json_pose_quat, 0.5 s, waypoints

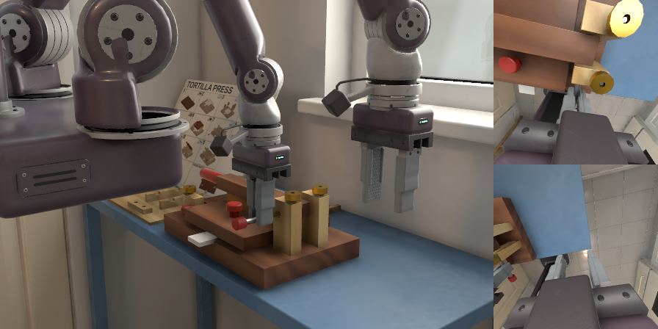R 354 -332 190, 0 -1 -100, 0 -100 1, 44. L 316 -106 109, 0 0 -100, 0 -100 0, 9. Base. Camera -212 -791 409, 57 78 -24, 81 -59 -1
{"right": {"position": [0.354, -0.332, 0.190], "rotation": [0.004, 1.000, -0.001, -0.002], "gripper": 0.044}, "left": {"position": [0.316, -0.106, 0.109], "rotation": [0.002, 1.000, 0.000, -0.001], "gripper": 0.009}, "base": [0.000, 0.000, 0.000]}

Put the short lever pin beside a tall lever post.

{"right": {"position": [0.354, -0.333, 0.190]}, "left": {"position": [0.327, -0.106, 0.109], "rotation": [0.002, 1.000, 0.000, 0.000], "gripper": 0.000}}
